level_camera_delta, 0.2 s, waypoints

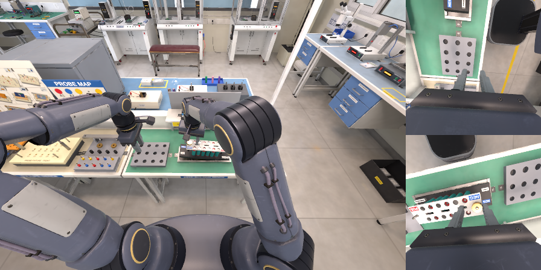R -51 566 433, -8 100 3, -99 -9 12, 44. L -267 513 367, 1 100 0, 0 0 -100, 30. Base. Head 0 50. Camera 698, 1 77 64, 100 -1 0

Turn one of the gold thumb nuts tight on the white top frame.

R504502500500500500502 L505500501 B500499499 E495500
